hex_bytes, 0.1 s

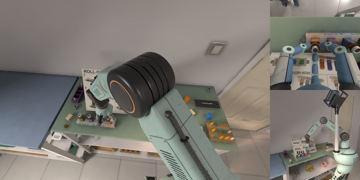R -164 676 319, 1 100 -1, -81 1 59, 34, tips 0 -25 147, 22 12 147, -22 12 147. Base. Camera 1562, 0 78 62, 100 0 0

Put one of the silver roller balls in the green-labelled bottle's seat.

8007FF78D800800800C28800800800800800800800800800800800800
